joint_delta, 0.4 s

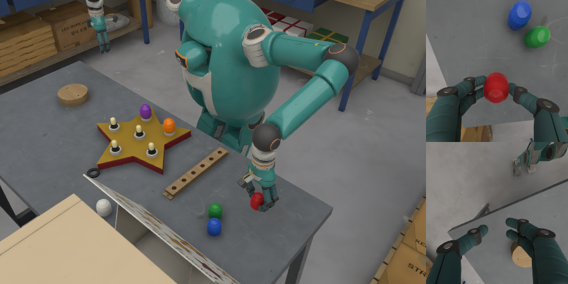R joints 59 112 -54 123 106 -76 -53, 319 -428 143, 0 1 -100, 15 99 1, 30, tips 0 -24 145, 12 23 146, -12 23 147. L joints 81 114 -94 102 -74 67 -89, 314 571 90, 0 0 -100, 1 -100 0, 33, tips 0 25 145, 12 -25 146, -12 -24 146. Torso joints 479. Base. Camera 866 1072 948, -46 -60 -66, -80 60 1

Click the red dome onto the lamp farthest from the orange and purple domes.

R500500500500500500500501t500500500i500501500m500500500 L506504512499504520499485t500471487i500523492m500523492 B500500500
